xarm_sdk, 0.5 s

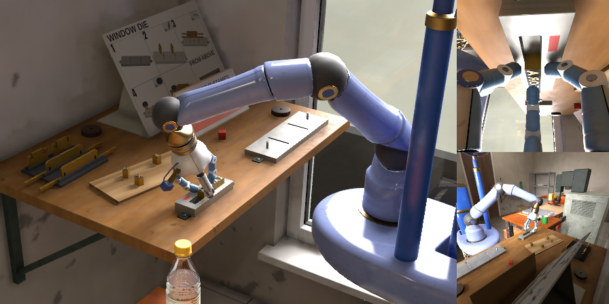R 375 325 42, 2 -47 -88, 89 -39 23, 31, tips 0 -24 146, 21 12 146, -19 11 146. Base. Camera -629 1480 911, 56 -69 -45, -77 -64 2
arm.set_servo_cartesian([375.2, 324.8, 41.9, 165.6, 24.3, 60.2])
arm.set_gripper_position(185)
arm.move_thumb(0.0, -24.2, 145.6)
arm.move_index(21.0, 12.4, 145.9)
arm.move_middle(-18.9, 11.0, 145.9)
base.move(0.0, 0.0, 0.0)

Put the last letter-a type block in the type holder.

arm.set_servo_cartesian([376.8, 325.0, 57.6, 165.6, 24.3, 60.8])
arm.set_gripper_position(157)
arm.move_thumb(0.0, -23.3, 145.7)
arm.move_index(19.0, 10.5, 145.6)
arm.move_middle(-18.5, 10.5, 145.4)
base.move(-0.2, -0.2, 0.0)
